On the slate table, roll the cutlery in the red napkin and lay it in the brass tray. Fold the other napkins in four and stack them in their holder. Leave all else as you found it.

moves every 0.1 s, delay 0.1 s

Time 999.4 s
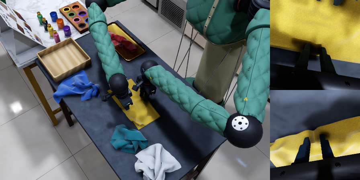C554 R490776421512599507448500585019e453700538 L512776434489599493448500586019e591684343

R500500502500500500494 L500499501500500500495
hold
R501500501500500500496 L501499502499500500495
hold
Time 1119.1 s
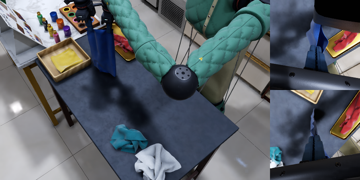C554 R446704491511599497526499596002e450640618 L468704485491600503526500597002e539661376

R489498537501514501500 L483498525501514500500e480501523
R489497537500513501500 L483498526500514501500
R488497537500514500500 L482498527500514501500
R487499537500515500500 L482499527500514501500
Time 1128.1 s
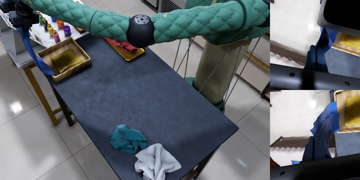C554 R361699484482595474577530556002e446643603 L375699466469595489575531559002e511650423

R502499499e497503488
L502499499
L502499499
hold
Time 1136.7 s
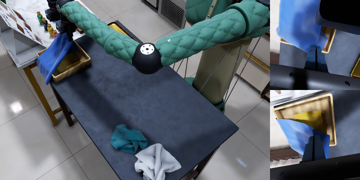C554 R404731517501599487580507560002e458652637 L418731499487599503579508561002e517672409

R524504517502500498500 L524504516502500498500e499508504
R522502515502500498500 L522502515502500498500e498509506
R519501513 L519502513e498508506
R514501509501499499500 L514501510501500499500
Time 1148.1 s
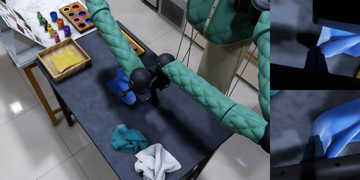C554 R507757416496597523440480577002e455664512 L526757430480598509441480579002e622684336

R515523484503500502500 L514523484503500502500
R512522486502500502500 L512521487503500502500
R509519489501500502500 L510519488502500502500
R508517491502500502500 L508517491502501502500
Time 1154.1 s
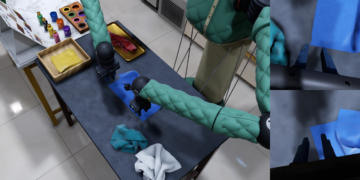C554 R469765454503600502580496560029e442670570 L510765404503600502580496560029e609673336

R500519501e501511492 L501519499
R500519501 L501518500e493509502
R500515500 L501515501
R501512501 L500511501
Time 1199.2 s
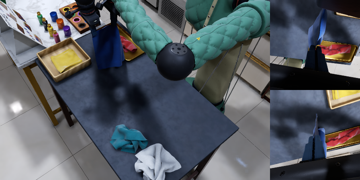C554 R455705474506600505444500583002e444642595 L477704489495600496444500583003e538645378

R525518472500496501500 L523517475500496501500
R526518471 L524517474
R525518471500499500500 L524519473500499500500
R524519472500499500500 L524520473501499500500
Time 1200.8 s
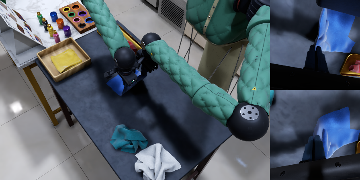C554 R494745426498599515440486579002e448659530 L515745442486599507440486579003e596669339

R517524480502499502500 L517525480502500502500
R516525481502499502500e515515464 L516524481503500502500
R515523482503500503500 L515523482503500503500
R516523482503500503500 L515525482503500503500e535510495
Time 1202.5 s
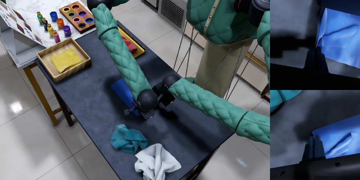C554 R508771407489596527441472576002e463672500 L529771424478596518442472577003e630680334

R500498503 L499499502
L499499503
hold
hold
hold
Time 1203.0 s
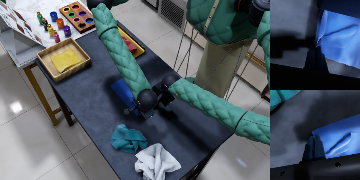C554 R508771408489596527441472576002e463672500 L529771425478596518442472577003e629681334

R501498501500500500507 L501498501500500500506
R501497500500500500520 L501497501500500500520
R501495499 L502495500
R502492499499500500507 L502492499500500500506
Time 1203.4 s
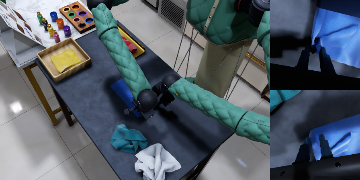C554 R508771407489596527441472576022e463672500 L529771424478596518442472577023e630680334

R502487500 L503488498499501500500
R501482500498501499500 L504484497497502499500
R498476502495505495500 L505479495493504498500e494486499
R495473505492508493500 L505476495488507496500e484483499
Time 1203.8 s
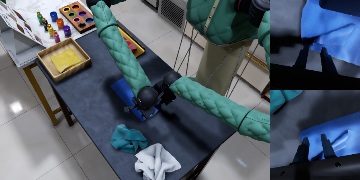C554 R508764407492597523442476578029e461669503 L531765422479597514444477580029e631676334

R490474509491511493500 L504477496487511496500e483483499
R489479512491514494503 L502481496489514496503
R487485515493516497500 L500485494492516496500
R485488518495518499500 L498488493494517497500
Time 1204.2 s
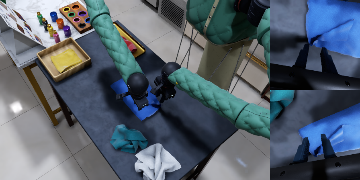C554 R503755411503599511457491590030e453668517 L531757420486599502460493591031e625670333

R484491520497518500500 L496491493496517497500
R483492522498518501500 L493492493497518497500
R483493524498518501500 L491493493498518497500
R482494525498519501500 L490494493498518497500e490491500
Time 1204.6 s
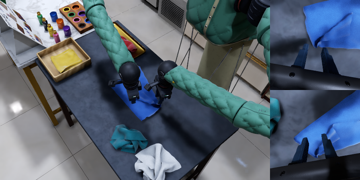C554 R496752420505600506483494598032e448667530 L529754416490600501485498599032e623666333

R482496524499519501500 L490495493498517497500e488492501
R483496523499519501500 L490496493499517497500e489493501
R483497523500519501500 L491497493499518498500e491496501
R485498523500518501500 L490498494499519498500e489496501
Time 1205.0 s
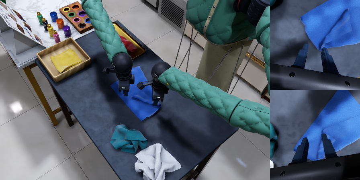C554 R489751429505600504511496599032e444666543 L524753413494600501511500599032e619663334

R485500522500518501500 L490499495499519498500e487498502
R485501521500519501500 L489500495499518498500e486498502
R485502521501519501500 L489502495499518498500e486499502
R485504521501519501503 L489503495499519498503e486500502
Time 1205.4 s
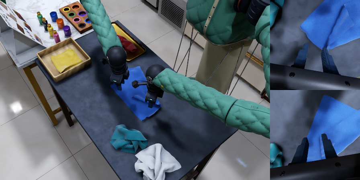C554 R482752438504600503537496593032e443666553 L520753410497600501537500593032e615661334

R485505521500519501500 L489504495500519498500e485501503
R487507520500518501500 L489506495500518498500e484500503
R487508520501518501500 L488507495500518499500
R487509519501518501500 L487507495500518499500
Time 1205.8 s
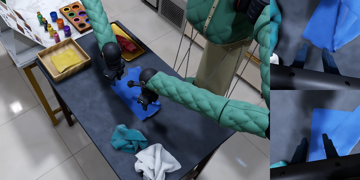C554 R476755446503600503561496580035e442667562 L514756407500600501560499580035e610660335

R488511519500518501500 L488509496501518499500
R489510518500517501500e500507514 L488509496501517499500
R492507514500513500500e500505510 L491506497500513499500
R495504509500508500500 L495503499500508500500
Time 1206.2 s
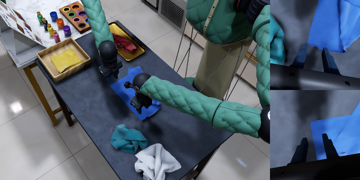C554 R472760453503600502578496563035e442669570 L510760405503600502578496563035e606662336

R498502505 L498501500500504500500
hold
hold
hold
R501501502 L500501501
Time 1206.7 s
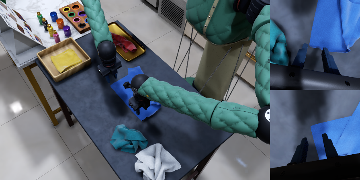C554 R471761454503600502579496561035e442670571 L509761405503600502580496560035e605662336

R501504502 L500504501
R501509502 L501509500
R500514502499500501500 L501513498
R501518502 L501518498499500501500
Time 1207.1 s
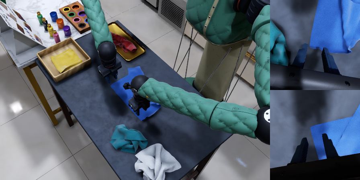C554 R471764454503600502579496561035e442672571 L509764405503600502580496560035e605664337

R501519502 L501519499e492511503
R500518501 L501518500e491508503
R500516501 L501515500
R501513502 L501513501
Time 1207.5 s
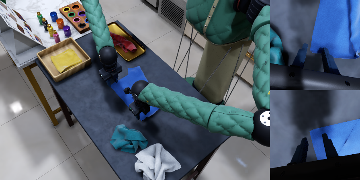C554 R471772454502600502579497561035e442676570 L509772404502600502580497560035e604667337

R501510502 L501510501
R500506501 L500506501
R500503501 L500503501
hold
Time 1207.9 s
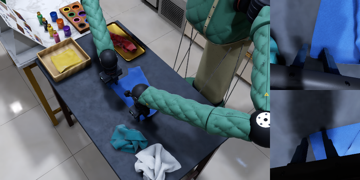C554 R471776454502600501579497561035e443678569 L509776404502600502580497560035e603669337

R501500501
hold
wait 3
R501499502500500500495 L501499502500500500495
R502499503500500500491 L502499503500500500491
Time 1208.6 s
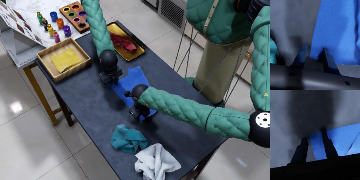C554 R471777454502600502579497561035e443679569 L509777404502600502580497560034e603669337

R502499503 L503498503
R502499502500500500494 L503499502500500500494
R502499502 L502499502
R503499503499500501497 L502499503500500500497
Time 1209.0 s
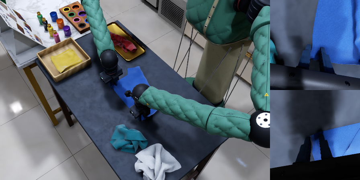C554 R472777455502600502579497561020e443679569 L510777404502600502580497560020e603669337

R503499503 L503499503
R502499503500500500495 L503498503500500500495
R502499503 L503498503
R502499502500500500497 L502499503500500500497
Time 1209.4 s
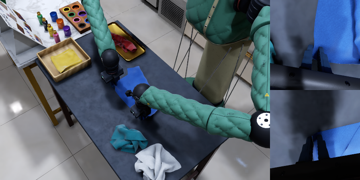C554 R473776455502600502579497561012e443679570 L511776405502600502580497560012e604670337

R503499502 L502499503
R503499503500500500495 L503499503499500500495
L503499503499500500495
R502499503e500500497 L503502503
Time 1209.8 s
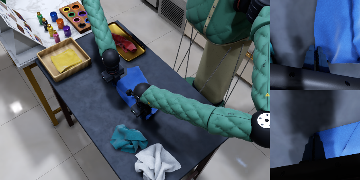C554 R474776456502600502579497561002e443679570 L512775406502600502580498560004e604669337

R502498502 L502502502
hold
hold
hold
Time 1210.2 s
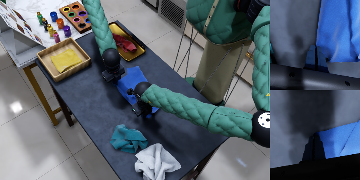C554 R474776456502600502579497561002e443678570 L512775406502600501580498560003e604669337

hold
hold
R501494502 L501497502
R501487502 L501491502
R501476502499500501500 L501479503499500501500
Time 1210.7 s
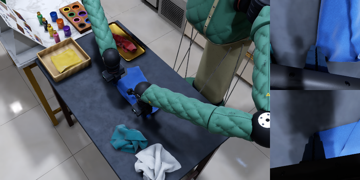C554 R474775456502600502579497561002e443677571 L512775406502600501580497560002e605669337

R501467502 L501466504499500502500e501486499
R500458503499500501500e498480504 L501457504e501480498
R500454503e498477504 L500453504499500501500e500479498
R498450502e498476505 L498451504e499479499
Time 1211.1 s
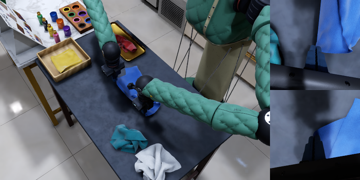C554 R474761457501600500579499561002e442668574 L512761407500600500580500560002e608661336

R497452503500500500500e499478505 L498451504e500481501
R496452504e499478506 L496451503e498482501
R496452503e499478504 L495452503e496481502
R495451503e500478504 L495452503e496480502
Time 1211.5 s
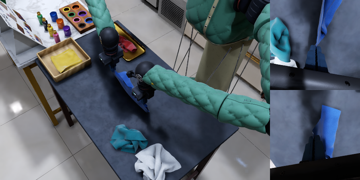C554 R473741458500600500579500561002e441658578 L511741408500600500580500561002e609651335

R494452503e501480503 L495451502e495481503
R494453501e501481502 L494453501e496482502
R492452499e501480500 L492451499e495481503
R491454498e501481498 L490454497e493483504
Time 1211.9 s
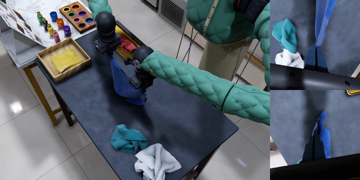C554 R470721458500600500579500561002e442648580 L509721408500600500580500560002e610642336

R488455496e501483496 L488455495e493484504
R483459492e501485493 L482459492e488485505
R478466489 L476465489
R474480486 L473480486
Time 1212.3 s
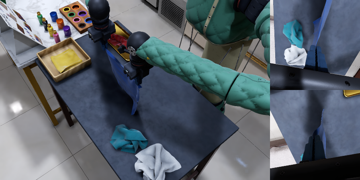C554 R464703455501600500579499561002e442640579 L502703405500600500580500560002e607635338

R472493485 L473493484
R478499488 L479499487
R487500493 L488500492
R496499498 L496498498
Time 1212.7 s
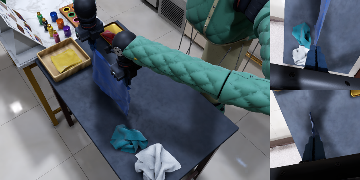C554 R453700449501600501579499561002e442640575 L492700399500600500580499560002e603635339

hold
hold
L500499502
hold
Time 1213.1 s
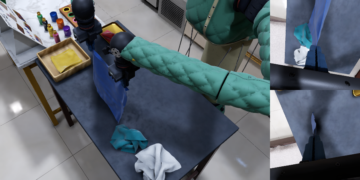C554 R453700449500600500579500561002e442640575 L491700398500600500580500560002e603635339

hold
R500499501 L500499501
R500499501 L500499501
hold
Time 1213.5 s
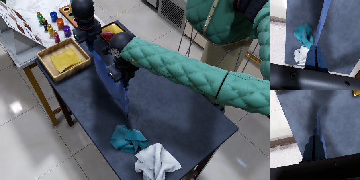C554 R452701449501600500579499561002e442640575 L491700398500600500580500560002e602636339

hold
hold
hold
hold
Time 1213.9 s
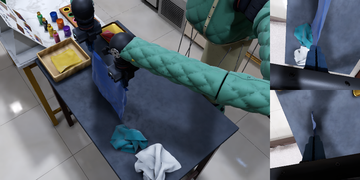C554 R452701449500600500579499561002e442640575 L491700398500600500580500560002e602636339

hold
hold
hold
hold
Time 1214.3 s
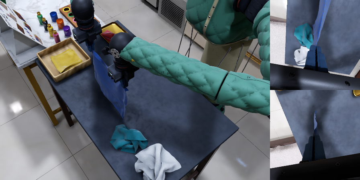C554 R452701449500600500579499561002e442640575 L491701398500600500580500560002e602636339

hold
hold
hold
hold
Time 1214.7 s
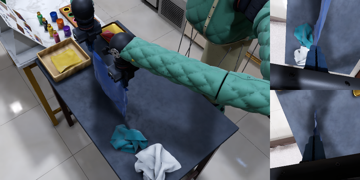C554 R452701449500600500579499561002e442640575 L491701398500600500580500560002e602636339

hold
hold
hold
hold
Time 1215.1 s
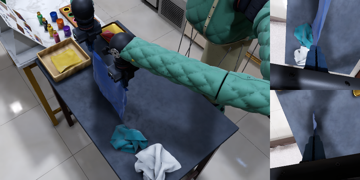C554 R452701449500600500579499561002e442640575 L491701398500600500580500560002e602636339

hold
hold
hold
hold
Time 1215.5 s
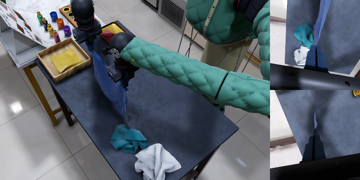C554 R452701449500600500579499561002e442640575 L491701398500600500580500560002e602636339

hold
hold
hold
hold
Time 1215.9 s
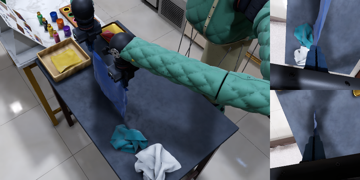C554 R452701449500600500579499561002e442640575 L491701398500600500580500560002e602636339

hold
hold
R502501503 L502499503e494499502
R505503505 L505499505
